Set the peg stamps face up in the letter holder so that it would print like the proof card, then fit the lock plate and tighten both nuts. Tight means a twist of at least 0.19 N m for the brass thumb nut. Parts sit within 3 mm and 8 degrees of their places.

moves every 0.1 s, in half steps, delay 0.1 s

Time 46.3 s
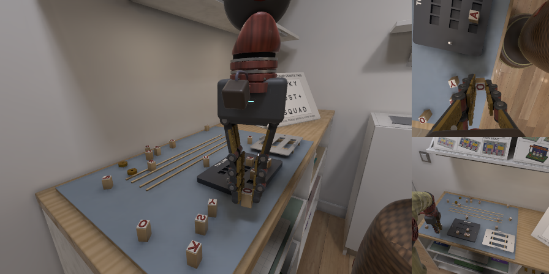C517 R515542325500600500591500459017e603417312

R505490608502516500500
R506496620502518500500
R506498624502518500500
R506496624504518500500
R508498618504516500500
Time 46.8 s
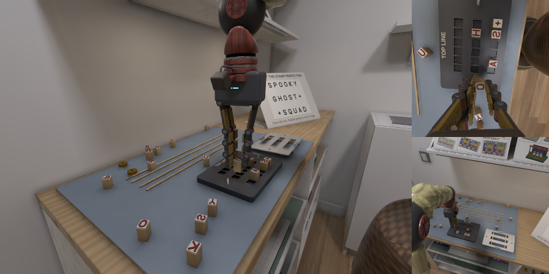C517 R516541357500600499583499445017e599418318

R505502600504514500500
R505508578502512500500
R503516550
R504518526502504500500
R503514508
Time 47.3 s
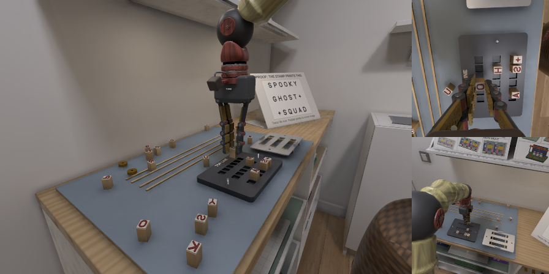C517 R517544372500600499579499439017e593420325

R502506500
hold
hold
hold
R502500500
R502504498
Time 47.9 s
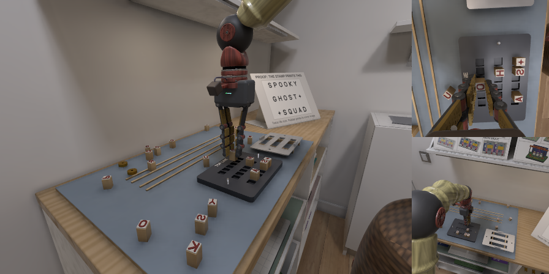C517 R516545372500600500579500439017e593420325

R502508498
R502508498
R504508498
R504508498
R502510500
